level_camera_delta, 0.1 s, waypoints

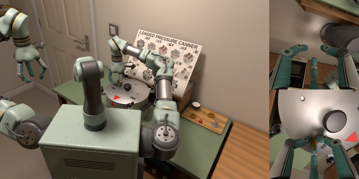R -73 601 918, 3 100 -1, -55 0 -84, 16, tips 0 -16 145, 14 7 145, -14 8 145. L -430 443 708, 0 100 0, 99 0 16, 41, tips 0 29 146, 25 -14 146, -25 -14 146. Base. Camera 771, 2 57 82, 100 -4 0

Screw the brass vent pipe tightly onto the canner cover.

R500500500503576499486t500507497i489494494m510495495 L500500500500500500501t500500500i500499500m500500500 B500500500
